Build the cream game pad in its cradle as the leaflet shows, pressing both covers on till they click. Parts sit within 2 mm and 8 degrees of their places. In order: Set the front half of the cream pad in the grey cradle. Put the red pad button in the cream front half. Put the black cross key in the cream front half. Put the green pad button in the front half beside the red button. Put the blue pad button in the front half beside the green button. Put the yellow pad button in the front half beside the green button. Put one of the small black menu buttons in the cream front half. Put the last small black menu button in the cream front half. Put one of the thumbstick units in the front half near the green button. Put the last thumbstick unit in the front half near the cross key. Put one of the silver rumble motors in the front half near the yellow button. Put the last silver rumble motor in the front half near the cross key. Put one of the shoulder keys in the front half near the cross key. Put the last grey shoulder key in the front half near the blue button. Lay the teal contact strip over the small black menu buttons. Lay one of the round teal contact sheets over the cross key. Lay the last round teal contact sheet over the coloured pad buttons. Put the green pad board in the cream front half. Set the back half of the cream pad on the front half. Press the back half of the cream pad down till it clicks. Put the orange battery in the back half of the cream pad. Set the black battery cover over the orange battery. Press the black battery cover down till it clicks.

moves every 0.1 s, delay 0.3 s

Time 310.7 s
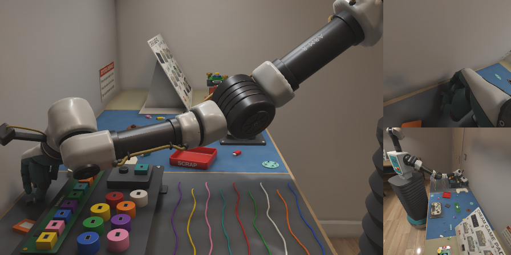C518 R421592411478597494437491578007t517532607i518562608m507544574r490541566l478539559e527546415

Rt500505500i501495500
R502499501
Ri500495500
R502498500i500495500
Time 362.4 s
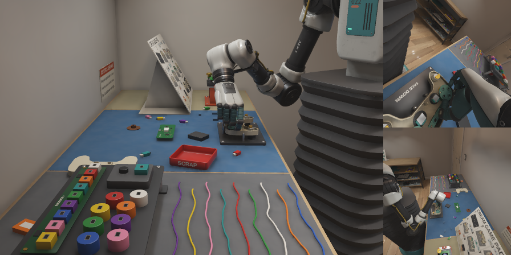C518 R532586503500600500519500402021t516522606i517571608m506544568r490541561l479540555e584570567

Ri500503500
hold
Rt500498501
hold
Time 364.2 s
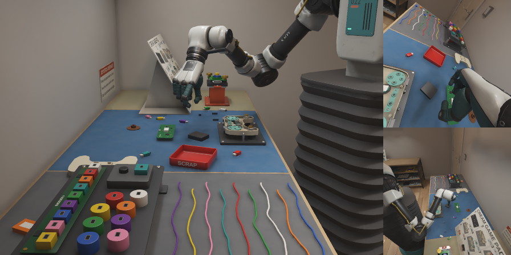C518 R500572515500600499452500412025t516519606i516575608m506543574r491540566l479540559e567555583

R458499515500536500500
R455499515501536500500
R454500516501536501500
R451501516501534501500
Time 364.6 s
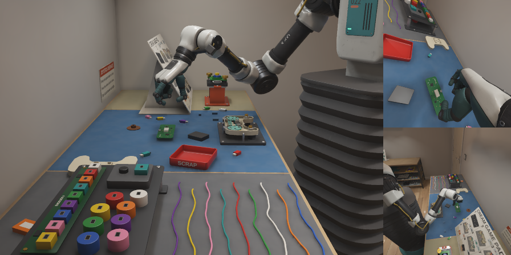C518 R484572521501600499417500444025t516519606i516575608m506543574r491540566l479539560e565560573

R452504516501530501500
R458508514501522500500
R469512510501513500500
R483512506
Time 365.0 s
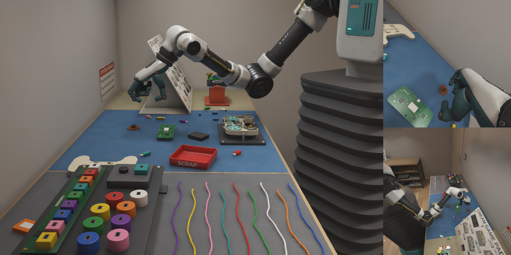C518 R465573527500600499401500486025t516519606i516575608m506543574r491540566l479539560e558560558

R494511502501502501500
R500507500
R501505499
hold
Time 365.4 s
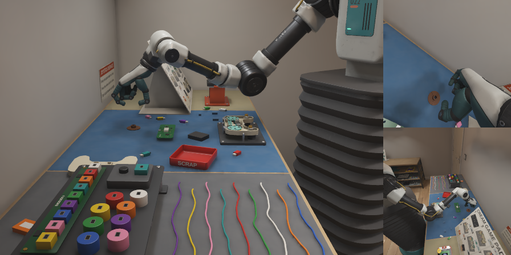C518 R454577531501600499400501502025t516519606i516575608m506543574r491540566l479539560e551557550

hold
hold
R502498499
hold
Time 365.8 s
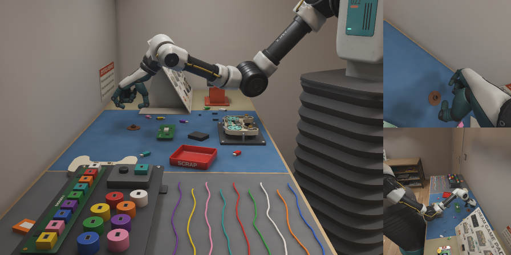C518 R453579532500600500400500503025t516519606i516575608m506543574r491540566l479539560e551557550

Rt501499501i500501502m500500501
Rt501495508i500507510m499501511
Rt502486516i501519517m498513534
Rt502476516i505525514m499544547
Rt499475508i507520505m501558537
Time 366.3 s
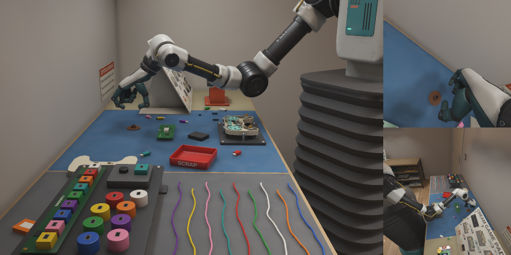C518 R453579531500600500400500503026t516519607i516576609m506543575r491540566l479539560e552557550

Rt498483501i506509500m502547516
Rt497492499i503503499m501525502
hold
hold
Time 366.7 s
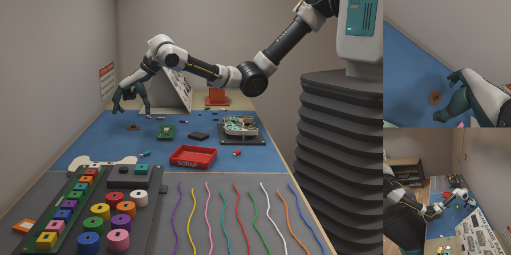C518 R453579531500600500400500503081t518496624i520603625m505581624r491540566l479539560e551557550

hold
hold
B498503500
B492511500
B484523500
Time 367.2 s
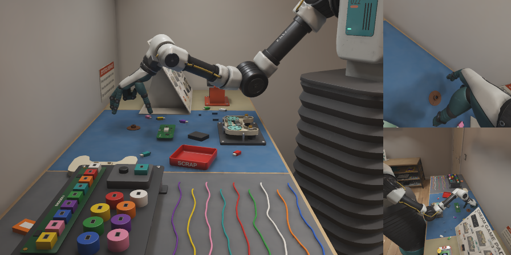C518 R453579531500600500400500503096t515488623i523603625m506606626r491540566l479539560e551557550

B476534499
Ri501503499 B472541499
B471542499
B473539499
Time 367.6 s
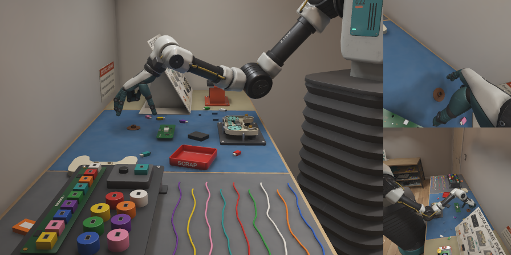C518 R459580529500600500400500503096t515488623i523603625m506606626r491540566l479539560e556558548

B479531499
B487519500
hold
hold
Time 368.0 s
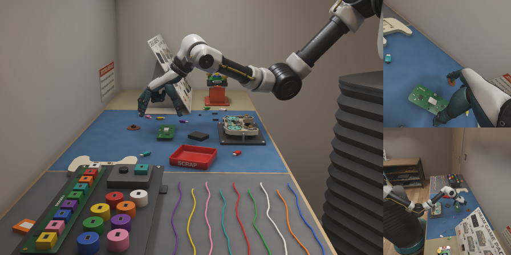C518 R479579519499600500400499503096t515488623i524605624m506606626r491540566l479539560e575558538

hold
hold
hold
hold
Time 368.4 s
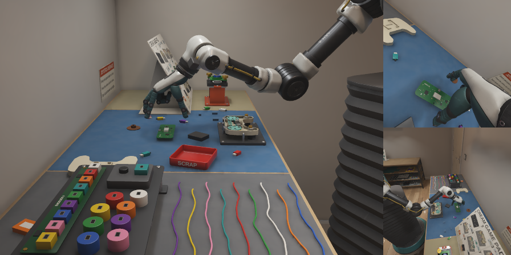C518 R481580518500600500400500503096t515488623i524605624m506606626r491540566l479539560e580557536

hold
hold
hold
hold
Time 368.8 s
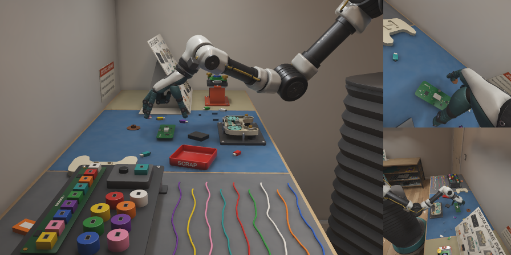C518 R482579518500600500400500503096t515488623i524605624m506606626r491540566l479539560e580557536

hold
R502506500
R503515500
R503518500
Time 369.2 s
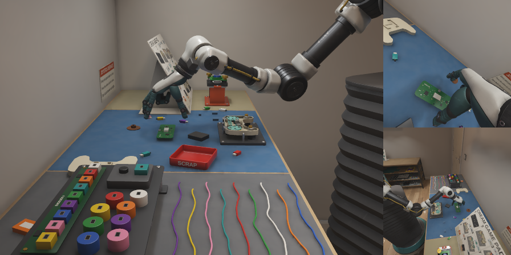C518 R481579518500600500400500503096t515488623i524605624m506606626r491540566l479539560e580557536

R502514500t500510501i500494501m500495499
R501507500t500516501i500488501m500489499
Rt500515501i500489501m500489500
R501499499t500505500i500493499m500487500
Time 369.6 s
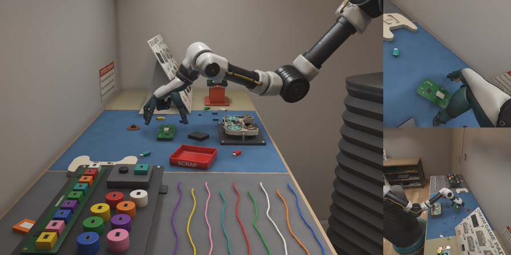C518 R482584518500600500400500503096t515488623i524605624m506606626r491540566l479539560e581559536

Rt500506500i500492499m500490500
Ri500498499m500495500
Ri500496500m501497500
Rt500504500m500498500
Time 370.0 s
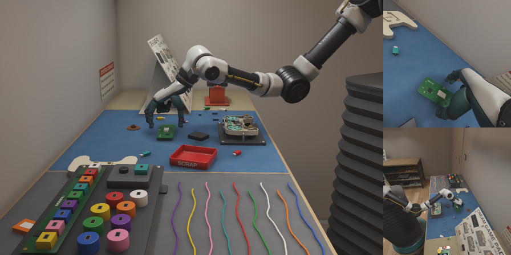C518 R482587518500600500400500503073t515503624i524592626m506591625r491540566l479539560e582559536

Rt501514499i499493500m500492499r499500498l500500498
Rt500505500i500498500m500497500r499500500l500500499
Rt500496500m500501500l500500501
Rr500500501l500500501
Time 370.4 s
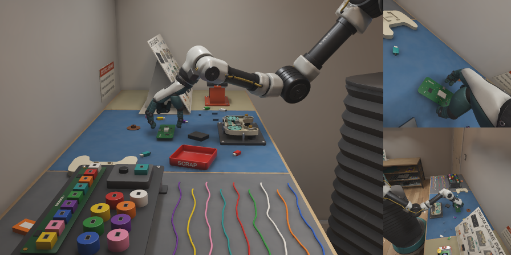C518 R482587518500600500400500503062t515509624i524587626m506586625r491540566l479539560e582559536

Ri500501500
Rt500498500
hold
hold
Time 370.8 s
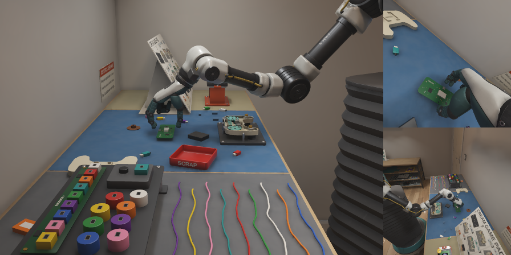C518 R482587518500600500400500503061t515509624i524585626m506585625r490540566l479539559e582559536

R502497501
hold
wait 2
R501504498
R501509497501499500500
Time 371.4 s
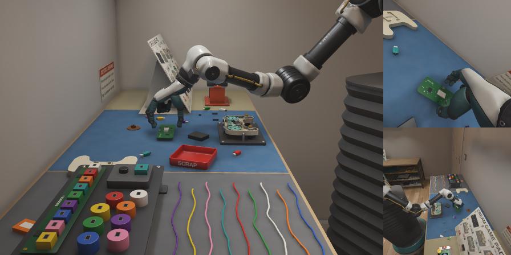C518 R482586518500600500400500503062t515508624i523585626m506585625r490540566l479539559e582559536

R502510497
R502506498
R501502499
R501501500
hold
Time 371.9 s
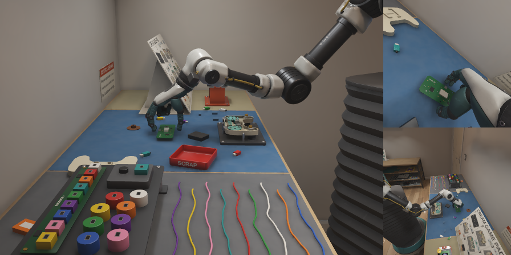C518 R482589518500600501400500502062t515508624i523585626m506585625r490540566l479539559e582560535

hold
Rt500506500i500495500m500494501
Rt500513500i500488500m500488501
Rm500488500
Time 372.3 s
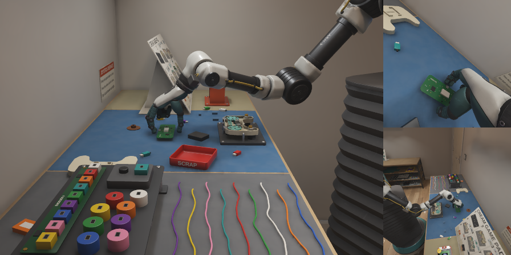C518 R482591517500600501400500502062t515508624i523585626m506585625r490540566l479539559e583560535

Rt500510500m500494500
Rt500502500i500499500m500499499
Rt501507499i500498499m500497499r500500498l500500498
Rt501509498i500497499m500496498r500500497l501500497
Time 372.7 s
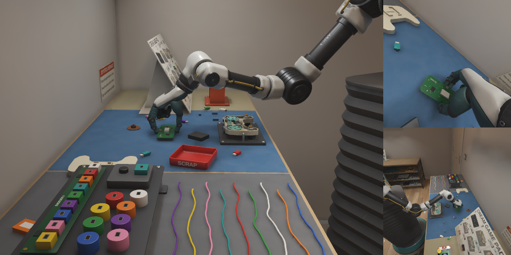C518 R482591518500600501400500502047t515515625i524577626m506576626r490540566l479539559e583560535

Rt501510498i500495499m500494498
Rt500509499m500494499r500500497l501501497
R502495499r500500497
R502492499l500500498
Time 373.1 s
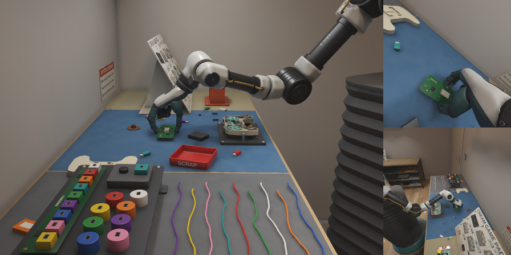C518 R482591518500600501400500502046t515516624i524577625m506577625r490540564l479539558e583560535

R501486499m500495499r500500497l500500498
R501482500t500506499i499495500m500496499l500500498
R501480500t500504500m500496500r500501497l500501498
R501483500t500498501i500501501m500501501r500500507l500499506
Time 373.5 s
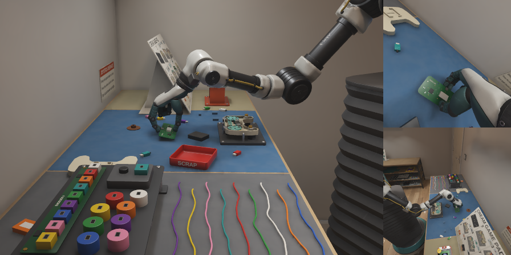C518 R482589517500600501400500502035t515523624i524573625m506572625r490540561l479540555e583560535

R501488499i501501500m500501501
Rt500498501r500502505
Ri500499500r500500502
Rr500500501
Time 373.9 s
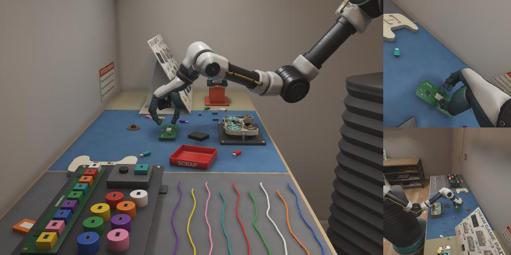C518 R482583517500600501400500502030t515525624i523570625m506570625r490540562l478539556e581559536

R501492500
R501484500
R501479500
R502482499
R502487499
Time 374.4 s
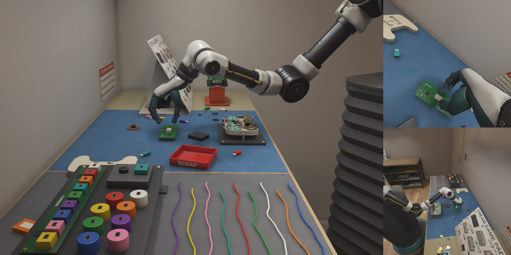C518 R482582517500600501400500502031t515524625i524570625m506570625r490540566l478539559e581558536

R501491499
R501494500
hold
hold
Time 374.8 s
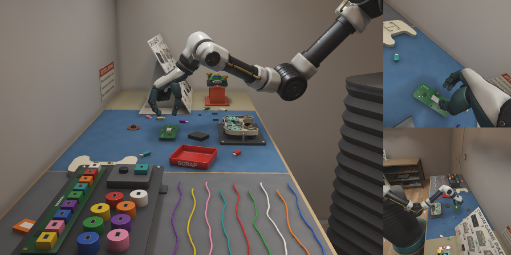C518 R482577517500600501400500502031t515524625i524570625m506570625r490540566l478539559e579557536

hold
Ri500501500
Rt499494501i499507502m500494497
Rt499483501i497520502m499480483
Rt500475501i496525501m499475465
Rt501474499i493526497m500482456
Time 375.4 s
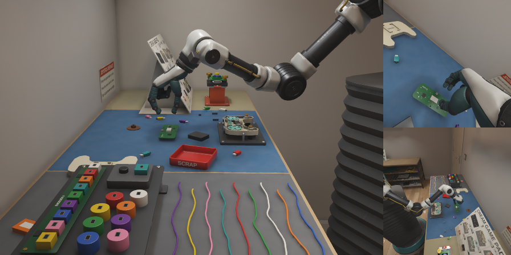C518 R482575517500600501400500502031t515524625i524570625m506570625r490540566l478539559e579557536

Rt501483498m501493471
Rt500488497i496508497m501500486
Rm500500495
Rm500500497
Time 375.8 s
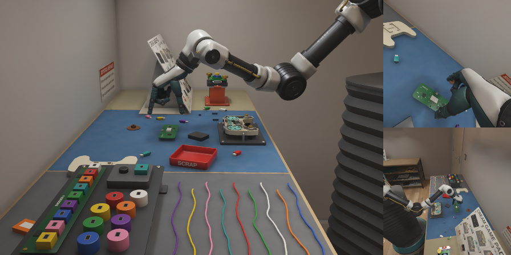C518 R482575517500600501400500502060t515496625i518600626m505543583r490540566l478539559e579557536

Ri500503499
R501499499500497500500
R502503499500486500500
R502507500500475500500
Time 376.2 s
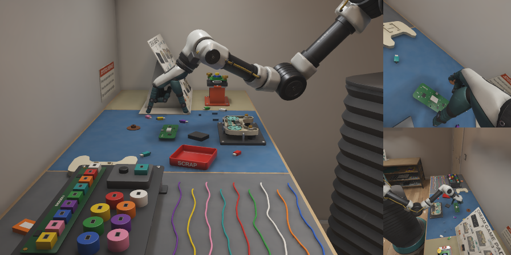C518 R482575517500600501400500502070t515488623i515602625m506543575r490540566l478539559e579557536

R503508500500469500500
R502507500499469500500
R502506499499469500500
R502505499499468500500
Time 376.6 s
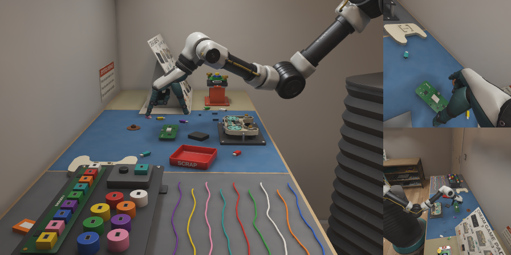C518 R482577517500600501402500481072t515488623i515605624m506543575r490540566l478539559e579556540

R502504499500468500500
R502505500500468500500
R502505499499468500500
R502505499499468500500
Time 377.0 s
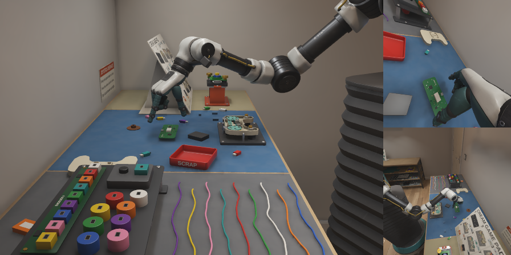C518 R483581517500600500418501442072t515488623i515605624m506543575r490540566l478539559e577553547

R502505499499468500500
R502506499500468500500
R502507499500469500500
R502508499500471501500
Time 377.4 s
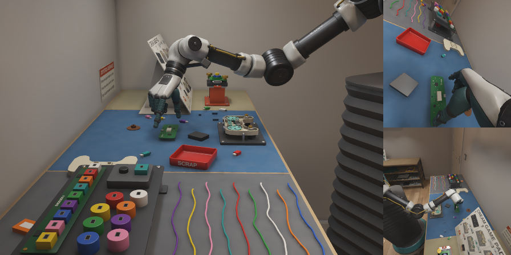C518 R483583517500600500449500414072t515488623i515605624m506543575r490540566l478539559e572547548

R503508499500479501500
R503508499500488500500t500508501i500492501
R503505500t500512501i500488501
R502501500t500514501i500488501
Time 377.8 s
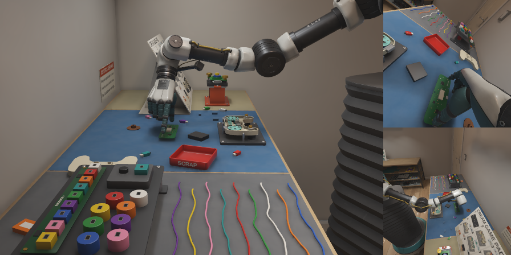C518 R483587517500600500487500401072t515488623i515605624m506543575r490540566l478539559e563538541

Rt500512497i500492499
Rt500512490i500489490
Rt501514483i500488485
Rt502507493i501489484
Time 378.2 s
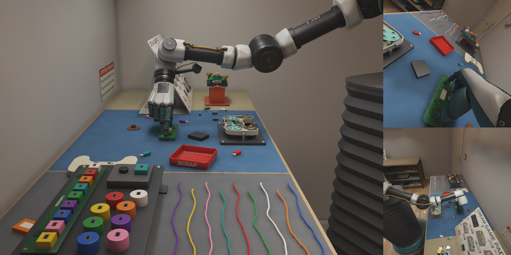C518 R483589517500600500494500400054t515500624i515594625m506543575r490540566l478539559e560535537

Rt500497506i501490491
Rt499495512i500500501
Rt501514499i501492501m500500498r500500498l501500499
Rt500505488i501498498m500500499r499500500l501500500
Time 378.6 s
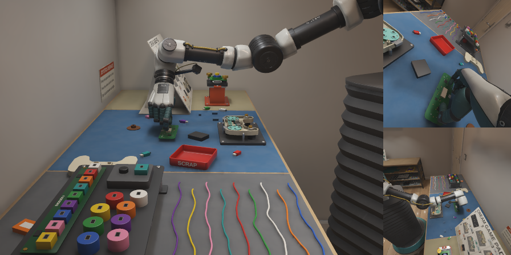C518 R483590517501600500493500400032t517514612i516578609m506543575r490540566l478539559e560535537

Rt500507486i501495497
Rt499502491m500500501r500500501l500500501
Rt499501501i501492497m501500500r500500499l500500499
Rt500496500i500499500m500500501r501500500l500500501
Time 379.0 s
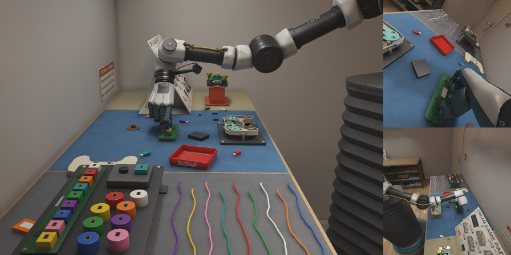C518 R483590517501600500493500400024t517519612i517572608m506543573r490540565l479539559e560535537

Rt501500499l500500501
Rt501504497r500500501l500500501
R502498500
hold
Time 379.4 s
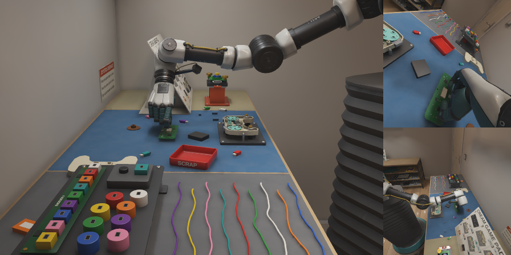C518 R483589517501600500493500400023t516518609i517568607m506543574r490540566l479539560e560535537

hold
R502502498500499501500
R502507497
R502508497
R502505498
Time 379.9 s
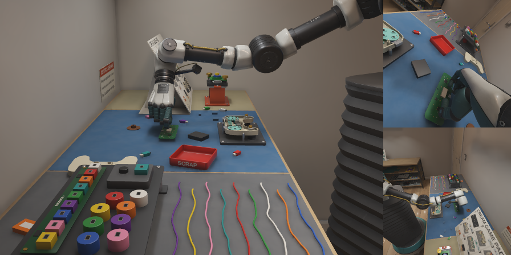C518 R483590517501600500493500400019t517523606i517570608m506543575r490540566l478539560e560535537

R502502499
hold
hold
hold
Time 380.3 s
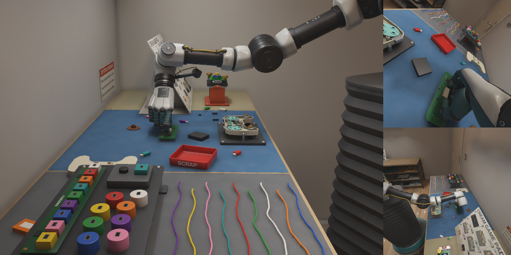C518 R483592516500600500494500400019t517523606i517570608m506543575r490540566l478539560e560534536

Rt500505500i500495500
hold
Ri501495500
Ri501495500
Rt500497500i500499500
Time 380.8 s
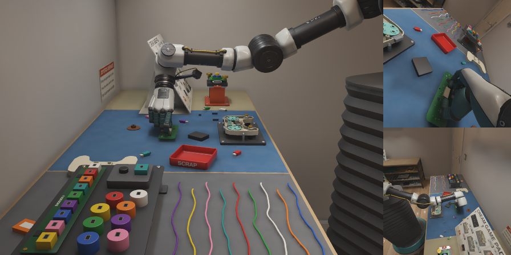C518 R483593516500600500494500400017t517524606i517569608m506543575r490540566l478539560e560534536

Rt500500499i500498499m500500498r500500498l500500498
Rm500500497r500500497l501500497
Rt500503499i500497498m500500497
R502496499m500500497r500500497l501500497
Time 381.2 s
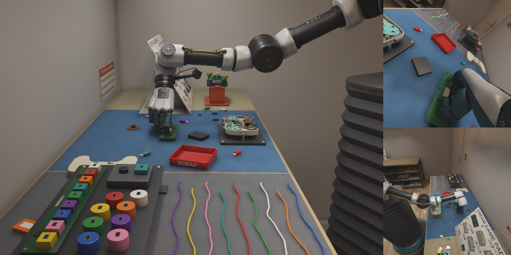C518 R483593516500600500494500400012t517527606i518565608m506543575r490540566l478539560e560534536

R502494499i500496499m500500497r500500497
R502489499m500500497l500500498
R503483500m500500497r500501498l500501498
R502480500
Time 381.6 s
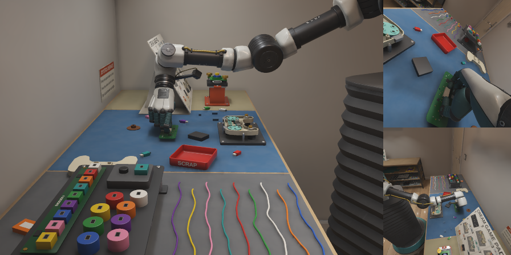C518 R483593516500600500494500400012t517527606i518565607m506543571r490540563l479539557e560534536

R503481500
R502486499m500501499r500501499l500501499
R502491500
R502495500
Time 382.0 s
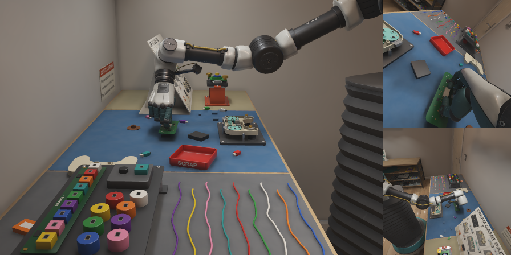C518 R483588516500600500494500400012t517528606i517564608m506544567r490540560l479540554e561535537

R501496500
hold
hold
hold
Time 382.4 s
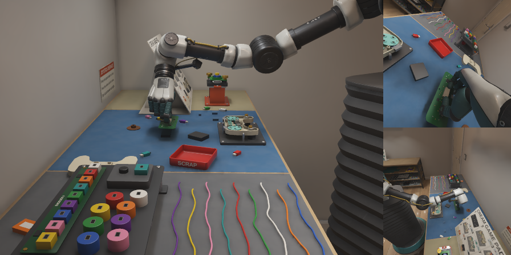C518 R483585516500600500494500400012t517528606i517564608m506544566r490541559l478541554e561535538

R511493500
R520489500
R532489501
R540491500
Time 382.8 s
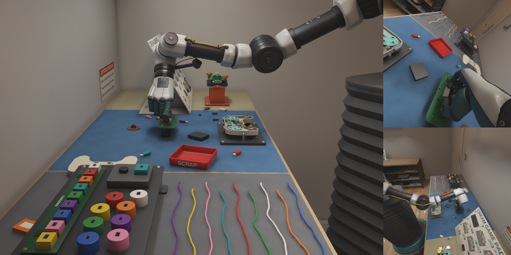C518 R483585516500600500494500400012t517528606i517564608m506544566r490541559l478541554e561535538

R547493500500500500500
R552493500
R555494500
R555494500
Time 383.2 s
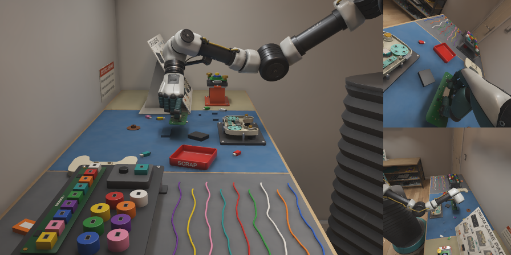C518 R493582516499600500494500400012t517528606i517564608m506544566r490541559l478541554e570544549

R553495500500499500500
R549496500
R543498500
R535499499
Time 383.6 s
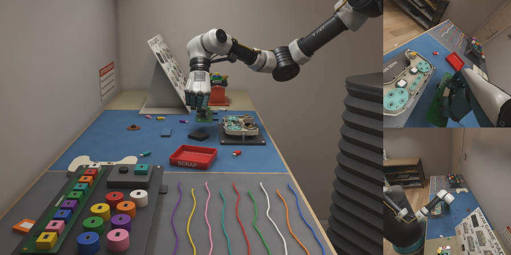C518 R513580516499600501494501400012t517528606i517564608m506544566r490541559l478541554e584547570

R524502499499500499500
R514504499
R506504499
R502502499
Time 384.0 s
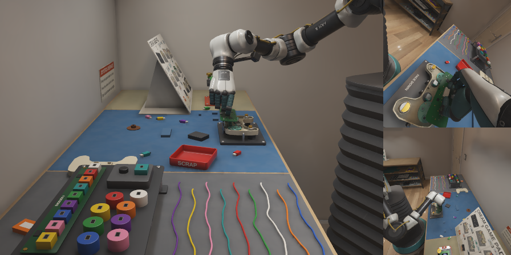C518 R530580516499600501495501400012t517527606i517564608m506544566r490541559l478541554e593535588

hold
hold
hold
hold
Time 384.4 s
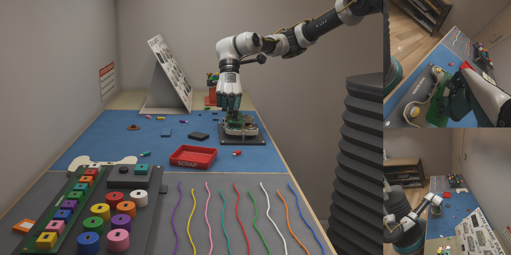C518 R534581516500600500495500400012t517527606i517564608m506544566r490541559l478541554e594532591

hold
R500499499
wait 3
R500501499500500498500
R499503498500500497500
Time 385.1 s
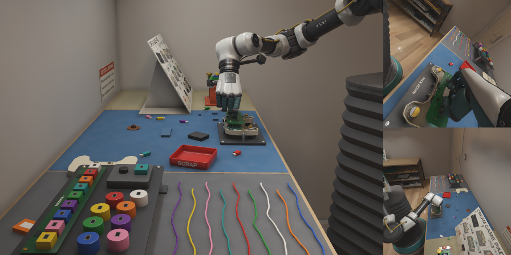C518 R534582516500600500495500400012t517527606i517564608m506544566r490541559l478541554e594532591

R499504498500500497500
hold
hold
hold
R501501499
